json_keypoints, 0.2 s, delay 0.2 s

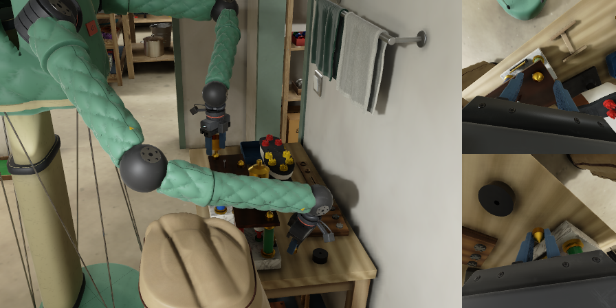R 790 -471 46, -24 19 -95, -61 -79 -1, 22. L 559 -108 210, -1 1 -100, 66 75 0, 61. Base. Camera 548 -1619 980, 4 88 -46, 100 -4 0
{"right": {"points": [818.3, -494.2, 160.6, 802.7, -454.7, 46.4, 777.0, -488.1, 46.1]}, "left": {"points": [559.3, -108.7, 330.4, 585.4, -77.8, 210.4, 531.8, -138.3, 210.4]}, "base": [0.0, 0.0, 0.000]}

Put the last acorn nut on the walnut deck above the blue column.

{"right": {"points": [821.6, -433.9, 240.1, 797.9, -409.8, 124.5, 789.7, -428.1, 124.2]}, "left": {"points": [559.4, -52.2, 345.7, 578.6, -8.6, 225.9, 539.8, -94.5, 225.5]}}
